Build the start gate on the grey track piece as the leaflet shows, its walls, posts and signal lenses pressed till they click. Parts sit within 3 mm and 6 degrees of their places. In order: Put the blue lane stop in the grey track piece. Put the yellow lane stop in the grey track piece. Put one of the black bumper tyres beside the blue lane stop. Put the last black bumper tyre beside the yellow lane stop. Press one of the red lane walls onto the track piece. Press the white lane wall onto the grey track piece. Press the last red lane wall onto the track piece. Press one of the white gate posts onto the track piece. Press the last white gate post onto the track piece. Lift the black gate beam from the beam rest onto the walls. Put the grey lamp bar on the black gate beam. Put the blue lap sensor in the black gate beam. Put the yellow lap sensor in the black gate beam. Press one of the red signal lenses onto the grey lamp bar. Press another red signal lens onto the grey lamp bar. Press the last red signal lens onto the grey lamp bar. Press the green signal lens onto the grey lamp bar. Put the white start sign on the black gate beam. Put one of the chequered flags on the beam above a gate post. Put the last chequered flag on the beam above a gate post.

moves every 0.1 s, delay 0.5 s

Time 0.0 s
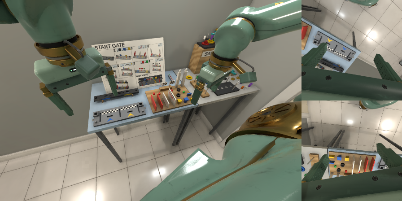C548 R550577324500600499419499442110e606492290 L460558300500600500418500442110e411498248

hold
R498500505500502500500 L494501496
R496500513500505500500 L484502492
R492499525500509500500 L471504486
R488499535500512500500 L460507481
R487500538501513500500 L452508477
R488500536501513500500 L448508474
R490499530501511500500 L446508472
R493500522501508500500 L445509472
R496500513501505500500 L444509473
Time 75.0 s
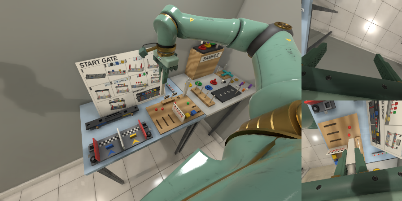C548 R507580347501600501456499590015e579531336 L375573259500600500418500442110e378512187

R449506463
R450506464
R450507463
R449506463
R449506463
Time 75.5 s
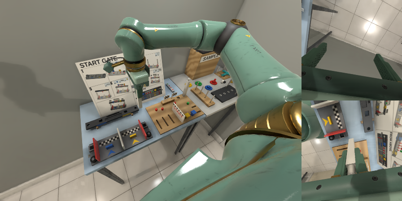C548 R481584328501600501456500590015e552532342 L375573259500600500419500442110e378512187

R449507463
R451512464
R454517466
R463524473
R476531483e476524483
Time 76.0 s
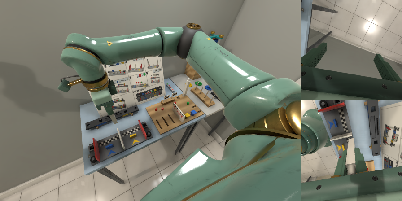C548 R455587309501600501456500590015e522533337 L375573259500600500419500442110e378512187

R488531491
R496526496
R499516499
hold
hold
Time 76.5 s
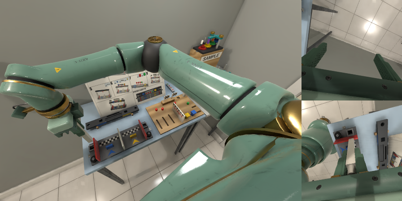C548 R436595295501600501456500590015e502537327 L375573259500600500419500442110e378512188

R501500500
hold
R501501500
R501503500
R501505500
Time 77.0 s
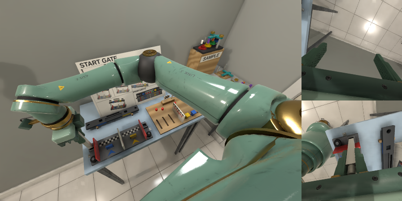C548 R434604293500600500456500590015e499545324 L375573259500600500418500442110e378512187

R501505499
R500505499
R500505499
R501505500
R501505500
R501505500
R500505500
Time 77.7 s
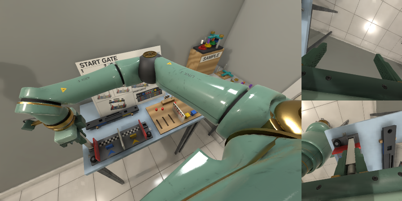C548 R434606293500600500456500590015e499547324 L375573259500600500418500442110e378512187

R500505500
R500505500
R501505500
R501504500
R501506500
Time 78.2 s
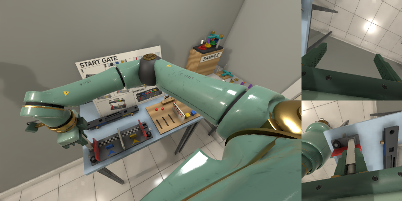C548 R434609293500600500456500590015e500548324 L375573259500600500418500442110e378512187

R501508500
R501510500
R501511500
R501512500
hold
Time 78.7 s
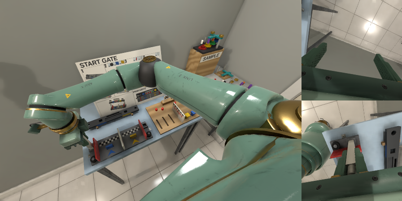C548 R434611293500600500456500590015e499549324 L375573259500600500418500442110e378512187

R499500501
R500500500
hold
hold
hold
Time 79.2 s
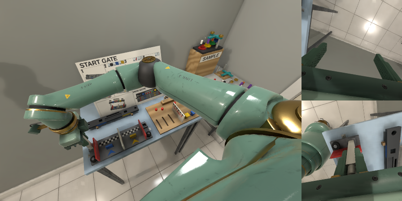C548 R433612293500600500456500590015e499549324 L375573259500600500419500442110e377513188

hold
R500500500500500500510
R501500500500500500508
hold
R501492500
R500481500
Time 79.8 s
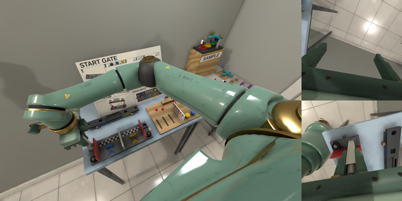C548 R434611293500600500456500590015e499549324 L375573259500600500418500442110e378512187

R500466499
R501456500
R512457508
R527466518
R541479528
